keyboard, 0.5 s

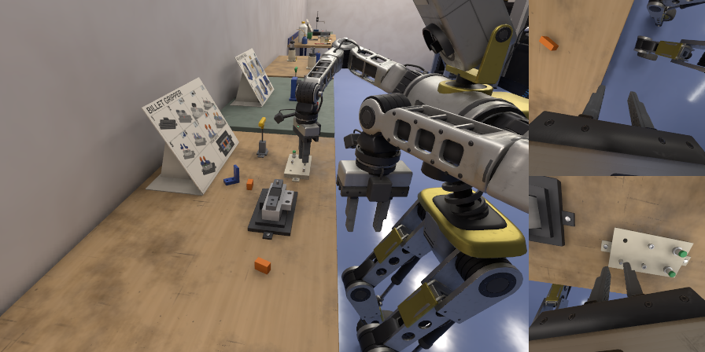R 128 433 921, 0 100 0, -22 0 97, 23. L 185 355 465, 0 100 0, 100 0 0, 40. Base. Camera 507, 0 48 88, 100 0 0

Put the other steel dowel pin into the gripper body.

R> d3 f11 w6 e1
